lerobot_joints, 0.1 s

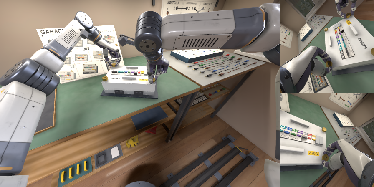R joints 126 24 -101 106 88 -98 107, 510 -77 97, 0 0 -100, 86 -51 0, 21, tips 15 27 124, 24 62 126, 7 63 126, -10 40 66, -21 40 59. L joints 99 19 -69 38 108 -92 -55, 686 138 97, 0 0 -100, -17 98 0, 20, tips 14 -29 125, 24 -63 126, 7 -64 125, -10 -40 66, -22 -39 59. Torso joints 466. Base. Head -2 41. Camera 134 -3 335, 75 -3 -66, -4 -100 0
{"right_j1.pos": 126.2, "right_j2.pos": 23.9, "right_j3.pos": -100.6, "right_j4.pos": 106.1, "right_j5.pos": 87.7, "right_j6.pos": -98.3, "right_j7.pos": 107.5, "right_grip.pos": 21, "right_thumb_x.pos": 15.3, "right_thumb_y.pos": 26.8, "right_thumb_z.pos": 124.2, "right_index_x.pos": 24.3, "right_index_y.pos": 62.2, "right_index_z.pos": 125.9, "right_middle_x.pos": 6.6, "right_middle_y.pos": 62.5, "right_middle_z.pos": 125.8, "right_ring_x.pos": -9.7, "right_ring_y.pos": 40.4, "right_ring_z.pos": 66.1, "right_little_x.pos": -21.0, "right_little_y.pos": 39.6, "right_little_z.pos": 59.1, "left_j1.pos": 99.4, "left_j2.pos": 18.9, "left_j3.pos": -68.6, "left_j4.pos": 37.9, "left_j5.pos": 107.9, "left_j6.pos": -92.2, "left_j7.pos": -55.1, "left_grip.pos": 21, "left_thumb_x.pos": 14.3, "left_thumb_y.pos": -28.7, "left_thumb_z.pos": 124.6, "left_index_x.pos": 24.1, "left_index_y.pos": -63.4, "left_index_z.pos": 125.6, "left_middle_x.pos": 6.6, "left_middle_y.pos": -63.7, "left_middle_z.pos": 125.3, "left_ring_x.pos": -9.6, "left_ring_y.pos": -40.2, "left_ring_z.pos": 65.6, "left_little_x.pos": -21.5, "left_little_y.pos": -38.9, "left_little_z.pos": 59.4, "t1.pos": 466.0, "forward.pos": 0.0, "left.pos": 0.0, "turn_left.pos": 0.0, "pan.pos": -2.1, "tilt.pos": 41.2}

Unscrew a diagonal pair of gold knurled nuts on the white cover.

{"right_j1.pos": 124.5, "right_j2.pos": 30.8, "right_j3.pos": -98.0, "right_j4.pos": 110.9, "right_j5.pos": 84.3, "right_j6.pos": -88.2, "right_j7.pos": 88.5, "right_grip.pos": 4, "right_thumb_x.pos": 16.3, "right_thumb_y.pos": 46.8, "right_thumb_z.pos": 119.2, "right_index_x.pos": 23.3, "right_index_y.pos": 57.1, "right_index_z.pos": 123.9, "right_middle_x.pos": 5.6, "right_middle_y.pos": 55.5, "right_middle_z.pos": 122.7, "right_ring_x.pos": -9.7, "right_ring_y.pos": 40.4, "right_ring_z.pos": 63.1, "right_little_x.pos": -21.0, "right_little_y.pos": 39.6, "right_little_z.pos": 57.1, "left_j1.pos": 99.5, "left_j2.pos": 27.1, "left_j3.pos": -73.6, "left_j4.pos": 55.7, "left_j5.pos": 103.5, "left_j6.pos": -79.5, "left_j7.pos": -28.7, "left_grip.pos": 3, "left_thumb_x.pos": 16.3, "left_thumb_y.pos": -46.7, "left_thumb_z.pos": 118.6, "left_index_x.pos": 23.1, "left_index_y.pos": -56.4, "left_index_z.pos": 122.6, "left_middle_x.pos": 5.6, "left_middle_y.pos": -56.7, "left_middle_z.pos": 122.3, "left_ring_x.pos": -9.6, "left_ring_y.pos": -40.2, "left_ring_z.pos": 62.7, "left_little_x.pos": -20.7, "left_little_y.pos": -39.0, "left_little_z.pos": 56.6, "t1.pos": 466.7, "forward.pos": 0.0, "left.pos": 0.1, "turn_left.pos": 0.0, "pan.pos": -2.0, "tilt.pos": 41.2}
